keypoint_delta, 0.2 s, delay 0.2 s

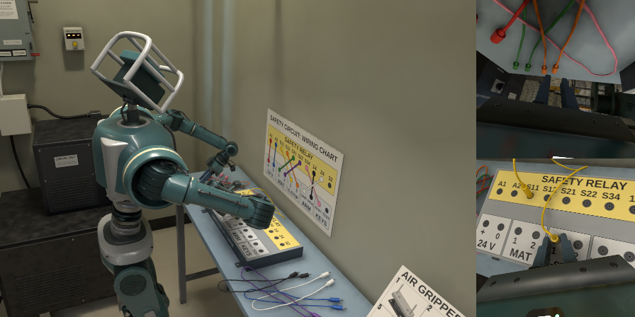R 17 853 1319, 41 79 46, 74 0 -67, 21. L -142 864 1631, -65 76 -9, 14 0 -99, 21. Base. Camera 1774, 1 42 91, 100 -3 0

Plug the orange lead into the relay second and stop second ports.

R500500500 L492516497490492501490492501 B500500500
